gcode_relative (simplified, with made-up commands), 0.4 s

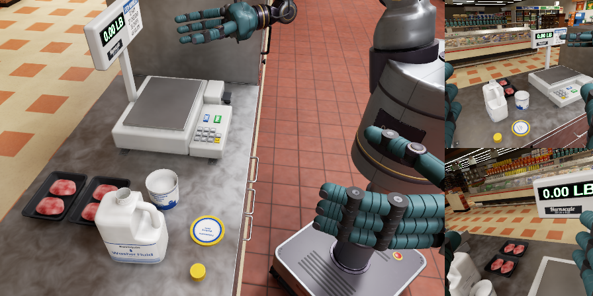R 500 -624 483, 95 -28 -9, -30 -92 -24, 195, tips 0 -113 233, 37 110 235, 0 110 235, -37 110 235. L 616 120 515, 30 -95 -7, -95 -30 -4, 202, tips 0 120 232, 37 -117 234, 0 -117 234, -37 -117 234. Camera 1040 294 921, -44 -60 -67, -81 59 0

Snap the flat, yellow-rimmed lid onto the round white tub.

T1 G91 G1 X28.8 Y31.3 Z-45.8 A1.9 B11.1 C3.1 S166.4
T1 M100 (thumb) 0.0 7.1 0.3
T1 M100 (index) 0.0 -13.3 0.2
T1 M100 (middle) 0.0 -13.3 0.2
T1 M100 (ring) 0.0 -13.3 0.2
T2 G91 G1 X0.2 Y-0.2 Z0.5
